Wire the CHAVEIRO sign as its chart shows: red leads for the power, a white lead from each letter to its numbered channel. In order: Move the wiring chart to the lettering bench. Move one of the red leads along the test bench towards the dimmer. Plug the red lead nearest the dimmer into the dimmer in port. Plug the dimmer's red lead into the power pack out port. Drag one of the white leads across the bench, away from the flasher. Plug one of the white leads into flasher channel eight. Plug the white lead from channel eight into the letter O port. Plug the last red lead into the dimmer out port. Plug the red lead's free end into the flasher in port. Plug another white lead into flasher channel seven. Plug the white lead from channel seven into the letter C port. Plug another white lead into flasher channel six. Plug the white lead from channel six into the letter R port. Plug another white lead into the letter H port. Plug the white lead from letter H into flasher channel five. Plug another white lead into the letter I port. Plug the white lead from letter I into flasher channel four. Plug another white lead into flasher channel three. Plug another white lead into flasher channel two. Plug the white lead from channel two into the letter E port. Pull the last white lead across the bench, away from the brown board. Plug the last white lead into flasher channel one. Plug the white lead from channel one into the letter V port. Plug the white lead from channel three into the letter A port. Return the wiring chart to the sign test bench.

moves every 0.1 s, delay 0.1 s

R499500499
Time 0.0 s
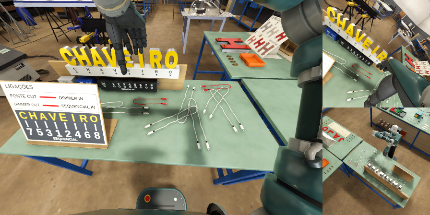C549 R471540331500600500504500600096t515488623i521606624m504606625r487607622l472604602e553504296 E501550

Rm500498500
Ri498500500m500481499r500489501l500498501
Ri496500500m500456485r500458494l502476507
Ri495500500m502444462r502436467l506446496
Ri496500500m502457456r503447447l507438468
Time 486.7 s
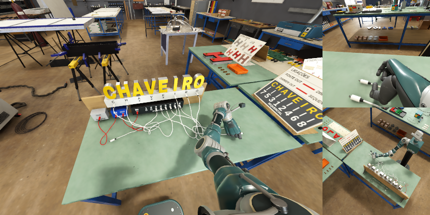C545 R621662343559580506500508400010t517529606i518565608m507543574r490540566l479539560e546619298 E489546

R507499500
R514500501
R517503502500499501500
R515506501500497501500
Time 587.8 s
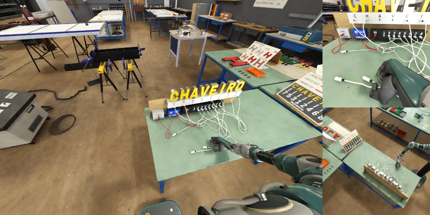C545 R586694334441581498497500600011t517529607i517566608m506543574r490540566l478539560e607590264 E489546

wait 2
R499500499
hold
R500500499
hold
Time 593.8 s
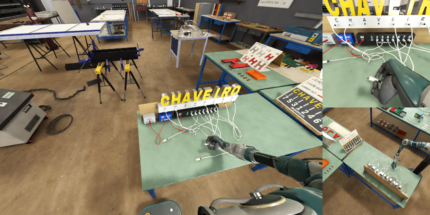C545 R577691336441581506510500600001t517534606i519555608m506544565r490542558l479541552e608587259 E489546

hold
hold
hold
hold
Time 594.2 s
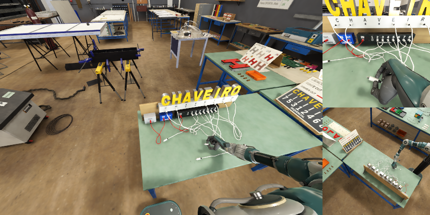C545 R578691336441581506510500600001t517534606i519556608m506544565r490542558l479541552e609587260 E489546

hold
hold
hold
R498482501501503500500
R497466504501506500500
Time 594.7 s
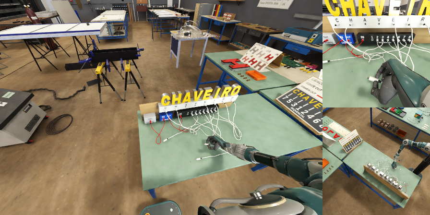C545 R578691336441581506510500600001t517534606i519556608m506544565r490542558l479541552e609587260 E489546

R495466506501508499500t500505498
R494476507501509500500t500506497i501494497m500500499
R493481508501509500500t500505498i501495498r500501499l500500499
R492483509502509500500
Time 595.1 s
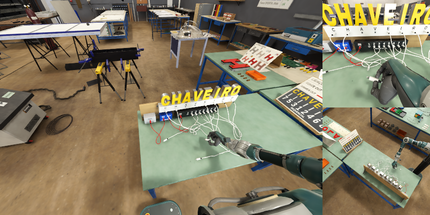C545 R577679340443581513521499598001t517534606i519556608m506544565r490542558l479541552e613580256 E489546

R490486509502509500500
R492487509501509500500m500500501r500500501l500500501
R494487510501509500500
R494488513502511499500
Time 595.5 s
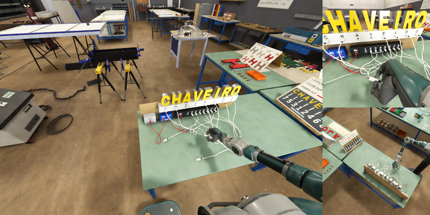C545 R574673344445581522534498594001t517534607i519556609m506544564r490543557l478541552e611590244 E489546

R492489518503514499500e466558477
R490489522503518499500i501495497e456561486
R489491524502519499500t501505498m500500499r500500499l501500499e450558498
R489495525502519498500e446552507
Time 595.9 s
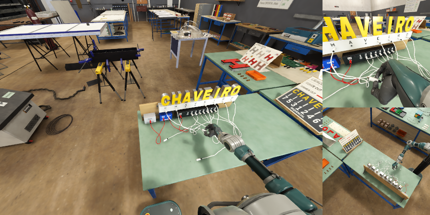C545 R572669352452580535552495585001t517534607i519556609m506544565r490543558l478541553e597613235 E489546

R489498526502519498500t501506497i501494496e444544515
R489502527502519498500t501507497i501493496m500500499r500500499e443537521
R488504527502519498500t501508496l500501499e442531526
R488506527502519498500t501509496i502492495m500501499e442524529
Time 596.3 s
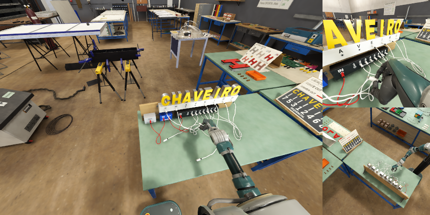C545 R569668364465581548574492567001t518534607i519555609m507544564r490543557l479541552e573633241 E489546

R488509528501519498500i502491495e444516532
R487513528501519498500e455508535
R486517529501519498500r499501499e468500538
R487521529501518498500e478494541
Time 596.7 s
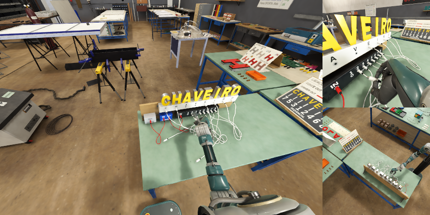C545 R565672376482581556589489544001t518534607i519556609m507545563r490543556l478542551e552640254 E489546

R488526529501517498500e487489544
R490530525501514498500e494485545
R495529519501509498500e495485538
R497524512500504499500e493488527
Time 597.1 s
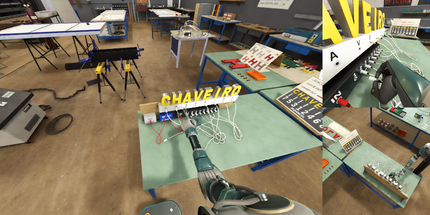C545 R561683389499580560597486521001t518534607i519555609m507545563r489543556l478542551e545636272 E489546

R497512505
R498502500
Rt501506497i501493496
Rt500504498i500495497
